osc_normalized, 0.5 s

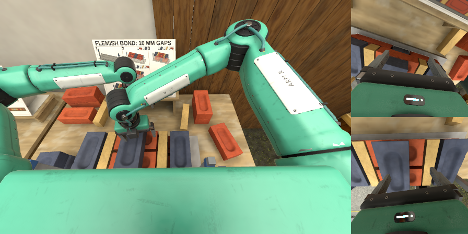R 340 150 273, 0 0 -100, 15 -99 0, 110. L 500 173 274, 0 0 -100, 16 -99 0, 110. Base. Head -1 56. Camera 127 0 736, 56 -1 -83, -1 -100 0

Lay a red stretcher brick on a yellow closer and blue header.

[0.204, -0.106, -0.017, 0.002, -0.004, 0.068, -1.00, 0.194, -0.054, -0.017, 0.000, 0.003, 0.072, -1.00, 0.000, 0.000, 0.000, 0.000, 0.000]
